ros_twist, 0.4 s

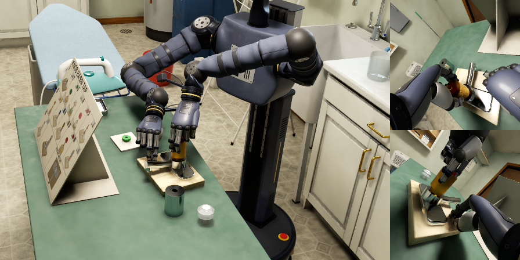R 604 49 35, 42 32 -85, 67 53 53, 0, tips 16 48 121, 24 52 126, 6 51 125, -10 41 63, -21 40 57. L 574 130 108, 0 0 -100, -88 -48 0, 39, tips 15 -19 125, 24 -72 126, 6 -73 125, -11 -43 56, -22 -42 51. Camera 1540 1027 919, -66 -57 -50, -68 73 6

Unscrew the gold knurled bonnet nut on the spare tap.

right_twist: {linear: {x: 0.000, y: 0.000, z: 0.000}, angular: {x: 0.00, y: 0.00, z: 0.00}}
right_gripper: {position: 0.000}
right_thumb: {thumb_x: 0.000, thumb_y: 0.000, thumb_z: 0.000}
right_index: {index_x: 0.000, index_y: 0.000, index_z: 0.000}
right_middle: {middle_x: 0.000, middle_y: 0.000, middle_z: 0.000}
right_ring: {ring_x: 0.000, ring_y: 0.000, ring_z: 0.000}
right_little: {little_x: 0.000, little_y: 0.000, little_z: 0.000}
left_twist: {linear: {x: -0.002, y: 0.002, z: 0.011}, angular: {x: 0.01, y: 0.00, z: 0.79}}
left_gripper: {position: 0.024}
left_thumb: {thumb_x: 0.000, thumb_y: 0.006, thumb_z: 0.001}
left_index: {index_x: 0.000, index_y: -0.003, index_z: 0.000}
left_middle: {middle_x: 0.000, middle_y: -0.006, middle_z: 0.000}
left_ring: {ring_x: 0.000, ring_y: 0.000, ring_z: 0.000}
left_little: {little_x: 0.000, little_y: 0.000, little_z: 0.000}
